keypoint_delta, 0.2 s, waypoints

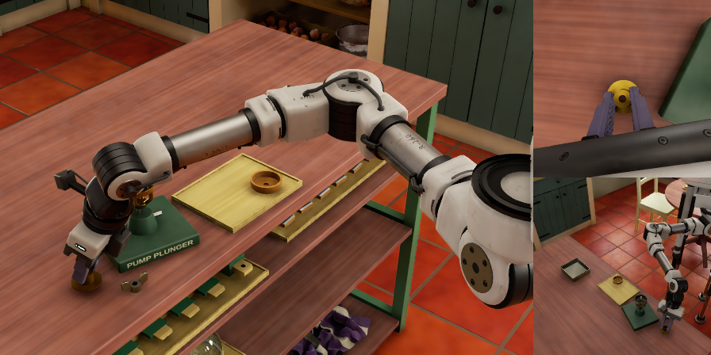R -279 815 953, -36 92 14, 35 0 94, 21. Camera 851, 1 56 83, 100 -1 0

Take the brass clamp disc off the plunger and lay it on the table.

R500508500507499519492499480
